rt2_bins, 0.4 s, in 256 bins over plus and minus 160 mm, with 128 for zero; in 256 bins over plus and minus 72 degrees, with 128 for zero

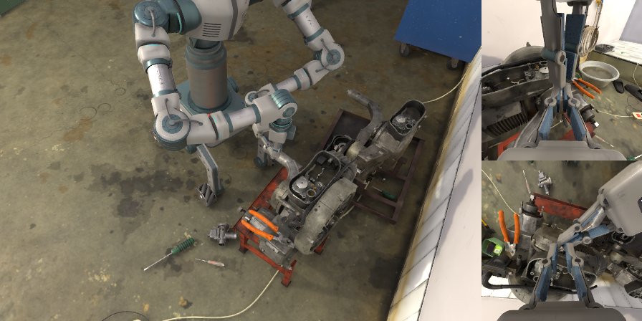R 505 -53 588, 1 0 -100, -56 83 -1, 14. L 493 -48 555, 94 -31 -18, -31 -95 -1, 3. Base. Camera 1030 -596 1575, -47 35 -81, 60 80 0

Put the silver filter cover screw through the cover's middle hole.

0 128 128 126 128 128 128 218 128 128 128 128 128 128 255 128 128 128
